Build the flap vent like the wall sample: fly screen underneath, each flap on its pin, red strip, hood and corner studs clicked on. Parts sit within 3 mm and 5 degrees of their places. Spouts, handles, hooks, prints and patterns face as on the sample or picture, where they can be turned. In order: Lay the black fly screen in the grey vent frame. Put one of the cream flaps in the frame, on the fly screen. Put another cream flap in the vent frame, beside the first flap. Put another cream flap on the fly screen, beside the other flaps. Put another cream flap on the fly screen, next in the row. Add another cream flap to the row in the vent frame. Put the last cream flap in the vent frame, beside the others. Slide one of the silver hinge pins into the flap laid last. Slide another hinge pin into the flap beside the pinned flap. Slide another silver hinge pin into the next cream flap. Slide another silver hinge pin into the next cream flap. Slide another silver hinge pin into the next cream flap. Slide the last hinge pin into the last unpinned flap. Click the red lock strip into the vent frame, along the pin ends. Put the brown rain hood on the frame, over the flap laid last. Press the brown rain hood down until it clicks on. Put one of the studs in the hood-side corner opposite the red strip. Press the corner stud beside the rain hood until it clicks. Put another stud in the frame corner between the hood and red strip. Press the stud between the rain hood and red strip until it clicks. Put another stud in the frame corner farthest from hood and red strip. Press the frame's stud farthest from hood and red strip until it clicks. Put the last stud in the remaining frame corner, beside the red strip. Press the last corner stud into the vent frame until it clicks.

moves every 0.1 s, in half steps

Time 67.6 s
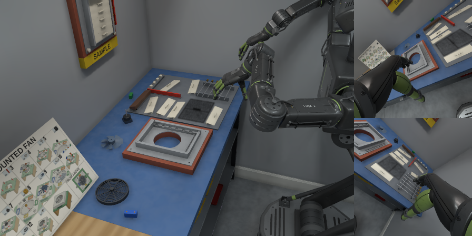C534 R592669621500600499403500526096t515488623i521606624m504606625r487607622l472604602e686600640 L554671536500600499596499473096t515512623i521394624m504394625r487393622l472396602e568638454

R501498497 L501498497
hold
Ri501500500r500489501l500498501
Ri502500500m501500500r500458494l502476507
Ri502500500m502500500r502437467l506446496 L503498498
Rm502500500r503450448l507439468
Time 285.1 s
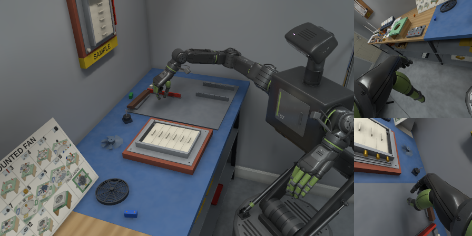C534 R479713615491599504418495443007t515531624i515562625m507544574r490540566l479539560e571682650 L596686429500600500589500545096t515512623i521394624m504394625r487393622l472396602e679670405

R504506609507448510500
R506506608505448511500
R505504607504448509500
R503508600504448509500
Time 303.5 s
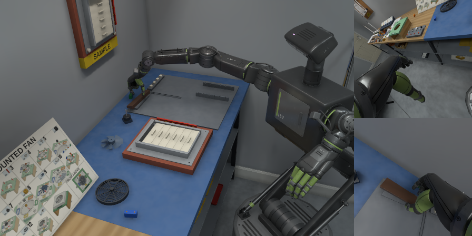C534 R446720634512599494411514543030t515516624i515577626m507544574r490540566l478539560e538667625 L596686429501600500589499545096t515512623i521394624m504394625r487393622l472396602e679670405

hold
R502496496
hold
hold
hold
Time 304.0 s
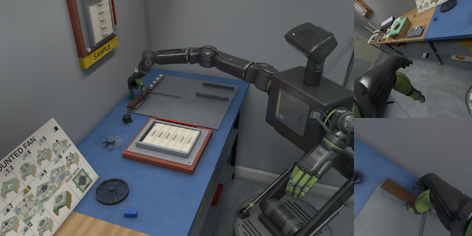C534 R446719633512599494411514543030t515516624i515577626m507544574r490540566l478539560e538667626 L596686429501600500589499545096t515512623i521394624m504394625r487393622l472396602e679670405

R501508502
R501518502
R502522499
R502522499
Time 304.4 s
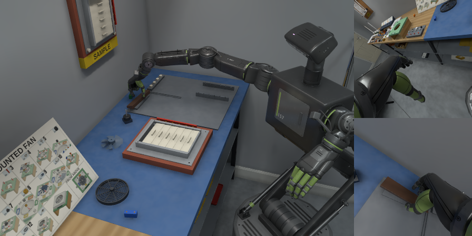C534 R446723634512599494411514543030t515516624i515577626m507544574r490540566l478539560e538668626 L596686429501600500589499545096t515512623i521394624m504394625r487393622l472396602e679670405

R502518499
R502512499
R502506499
R502502499
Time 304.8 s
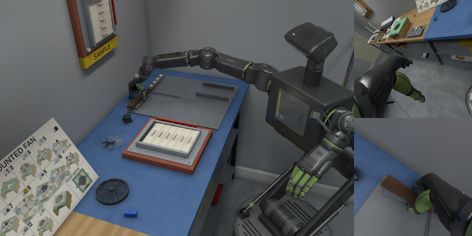C534 R446726634512599494411514543030t515516624i515577626m507544574r490540566l478539560e538669626 L596686429501600500589499545096t515512623i521394624m504394625r487393622l472396602e679670405

hold
hold
hold
Rt500505500i500494500
hold
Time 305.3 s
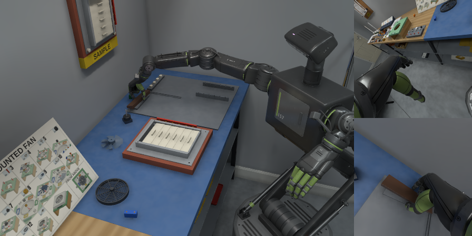C534 R446727634512599494411514543026t515518624i515574626m507544574r490540566l478539560e538669626 L596686429501600500589499545096t515512623i521394624m504394625r487393622l472396602e679670405

Rt500505500i500494500
Rt500504500i500494500
Rt500504500i500494500
Ri500495499
Rt501512498i501488497m500500497r500500498l501501498
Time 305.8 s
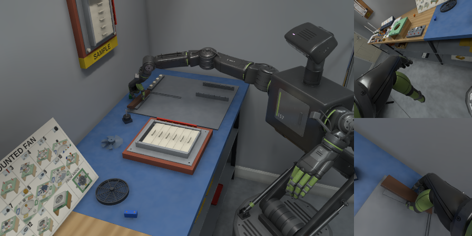C534 R446727634512599494411514543021t515521625i515570626m507544574r490540566l478539560e538669626 L596686429501600500589499545096t515512623i521394624m504394625r487393622l472396602e679670405

Rt502520495i503481494r500500497
Rt502522494i503479493m500500497l501501497
Rt502523494i503478493m500500497r500500497
Rm500500497r500500497l501500498
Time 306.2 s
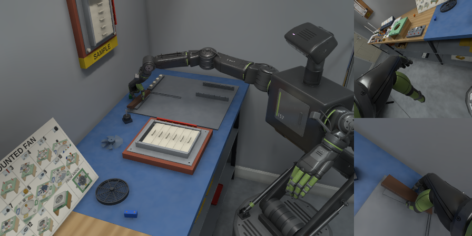C534 R446727634512599494411514543019t515522624i514569625m507544570r490541562l479540556e538669626 L596686429501600500589499545096t515512623i521394624m504394625r487393622l472396602e679670405

Rm500500497l500500498
Rm500500497r500500497l500500498
Rl501498499
hold
hold
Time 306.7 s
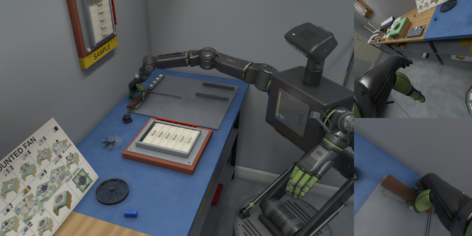C534 R446727634512599494411514543019t515522624i514569625m507544566r490541559l479538554e538669626 L596686429501600500589499545096t515512623i521394624m504394625r487393622l472396602e679670405

hold
Rr500501500
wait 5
R500480500
R501460497
R502438489
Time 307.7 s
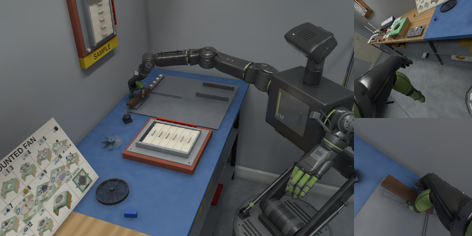C534 R446721633512599494411514543019t515522624i514569625m507544566r490541559l479538554e538668626 L596686429501600500589499545096t515512623i521394624m504394625r487393622l472396602e679670405

R507424478
R513434451
R519456423500498500500e511480510
R521476408e509486506
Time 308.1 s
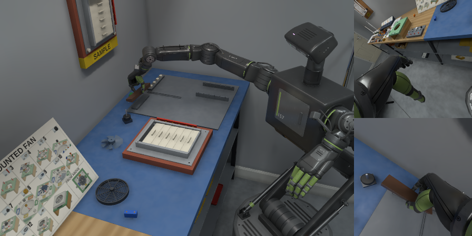C534 R448710624512599494410513542019t515522624i514569625m507544566r490541559l479538554e540664627 L596686429501600500589499545096t515512623i521394624m504394625r487393622l472396602e679670405

R522486402500496500500e503488501
R521490400
R522490402499496498500
R522492402
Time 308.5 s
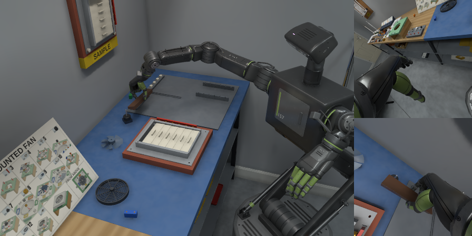C534 R453708600512599494409514540019t515522624i514569625m507544566r490541559l479538554e540662626 L596686429501600500589499545096t515512623i521394624m504394625r487393622l472396602e679670405

R522492402500498500500
R522492402500496500500e481482472
R524492401
R522490402500496500500
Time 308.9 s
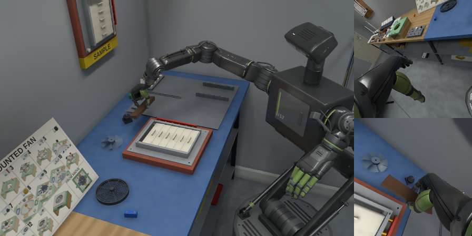C534 R458707578512599495408513538019t515522624i514569625m507544566r490541559l479538554e536658621 L596686429501600500589499545096t515512623i521394624m504394625r487393622l472396602e679670405

R523492404
R523490404499498498500
R521492405499498498500e479478449
R521504412500496500500
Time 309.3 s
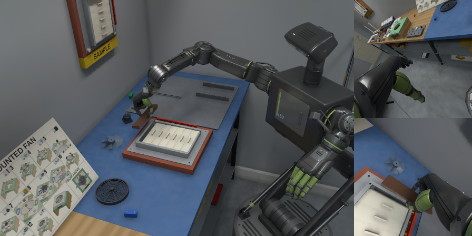C534 R463706557513599496408514536019t515522624i514569625m507544566r490541559l479538554e531655611 L596686429501600500589499545096t515512623i521394624m504394625r487393622l472396602e679670405

R519514423
R513524451
R506528477
R501518494
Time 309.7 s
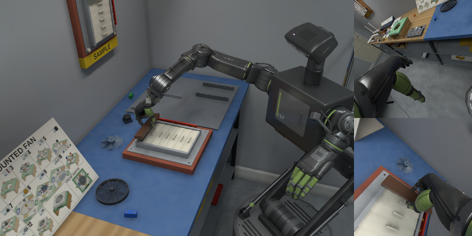C534 R465711548513599496407513535019t515522624i514569625m507544566r490541559l479538554e528655604 L596686429501600500589499545096t515512623i521394624m504394625r487393622l472396602e679670405

R501506502
R501498502
hold
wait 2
R502498503
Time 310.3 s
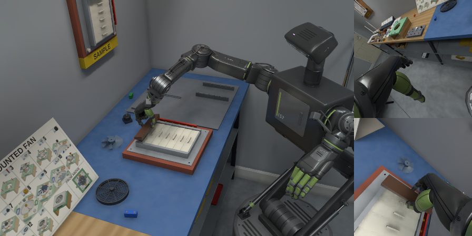C534 R465711548513599496407514535019t515522624i514569625m507544566r490541559l479538554e528656604 L596686429501600500589499545096t515512623i521394624m504394625r487393622l472396602e679670405

hold
hold
hold
R501500502498498501500
R502502503497498502500
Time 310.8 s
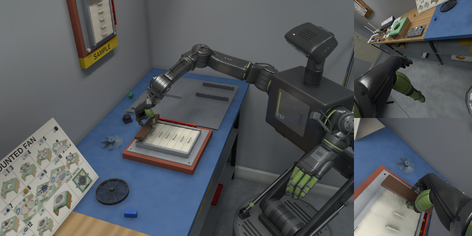C534 R465712548512599495407513534019t515522624i514569625m507544566r490541559l479538554e528656604 L596686429501600500589499545096t515512623i521394624m504394625r487393622l472396602e679670405

R503504505
R501504504498498501500
R499504503
R501502502
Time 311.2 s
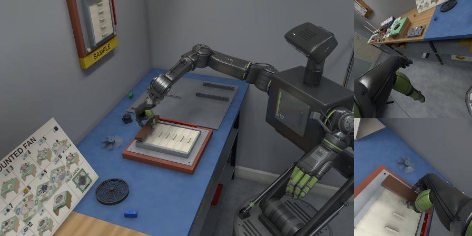C534 R465713549512599494407513533019t515522624i514569625m507544566r490541559l479538554e528657606 L596686429501600500589499545096t515512623i521394624m504394625r487393622l472396602e679670405

hold
hold
R501500502
R502504503
R502504503
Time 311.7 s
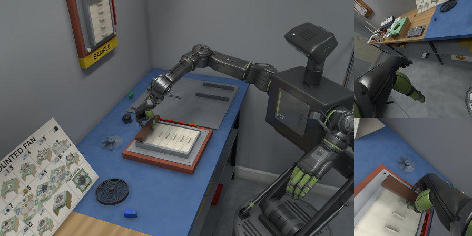C534 R465714549512599494407513533019t515522624i514569625m507544566r490541559l479538554e528657606 L596686429501600500589499545096t515512623i521394624m504394625r487393622l472396602e679670405

R502502503
R501502502
R501502502
R501500502
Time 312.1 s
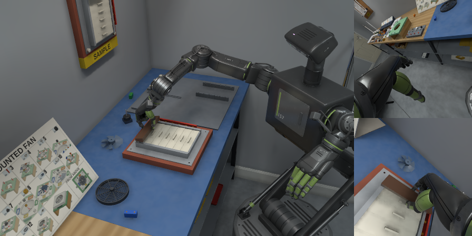C534 R465715549512599494407513533019t515522624i514569625m507544566r490541559l479538554e528658606 L596686429501600500589499545096t515512623i521394624m504394625r487393622l472396602e679670405

R501500502
R501502502
R500502500
R500502500
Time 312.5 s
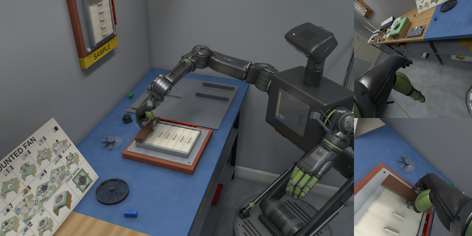C534 R465716549512599494407513533019t515522624i514569625m507544566r490541559l479538554e528658606 L596686429501600500589499545096t515512623i521394624m504394625r487393622l472396602e679670405

R502502499
hold
hold
R503498501
hold
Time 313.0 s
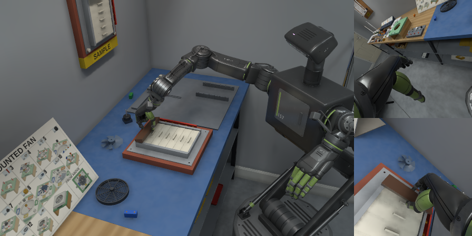C534 R465716549512599494407513533020t515522624i515570625m507544566r490541559l478538554e528658606 L596686429501600500589499545096t515512623i521394624m504394625r487393622l472396602e679670405

Rt501517496i503483495l499500500
Rt500506499i501494499l499500500
Rt500499500i500501500l501500500
Rt500497500i500503500l501500500
Rt500495500i500504500
Rt500494500i500506500m500500504r500500502l500500502
Rt500497500i500504500m500500505r500498503
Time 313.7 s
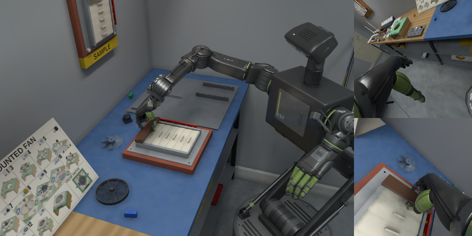C534 R465716549512599494407513533027t515517624i514575625m507544567r490541560l479538555e528658606 L596686429501600500589499545096t515512623i521394624m504394625r487393622l472396602e679670405

Rm499500506r500498503l500501504
Rt500501500r500499503
R501494502m500500503l500501503
R501490502r500500502
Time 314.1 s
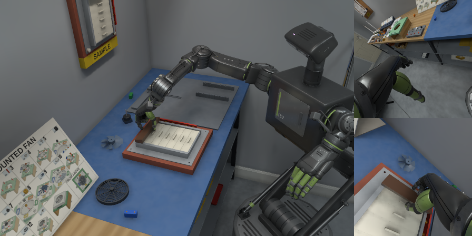C534 R465716549512599494407513533028t515517624i514577625m506544573r490539564l479539559e528658606 L596686429501600500589499545096t515512623i521394624m504394625r487393622l472396602e679670405

R500484500m500500501r500500502
R503482501
R512482497501502502500r500501501
R522486493504504502500
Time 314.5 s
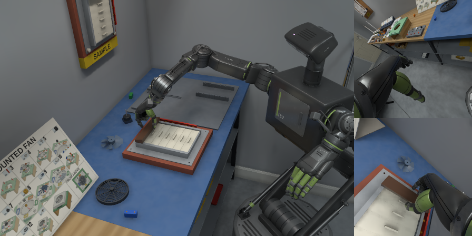C534 R466713549511599494407513534028t515517624i514577625m506544574r490540566l479539560e528657606 L596686429501600500589499545096t515512623i521394624m504394625r487393622l472396602e679670405

R525490491504504502500
R522496493502502503500e503490501
R512504497501502502500
R504512499
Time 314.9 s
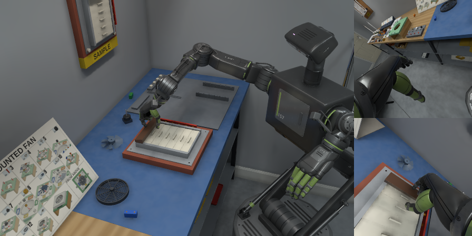C534 R470712547509600496407510536028t515517624i514577625m506544574r490540566l479539560e529655606 L596686429501600500589499545096t515512623i521394624m504394625r487393622l472396602e679670405

R503516501
R503520501i501500500
R501528502
R501534502
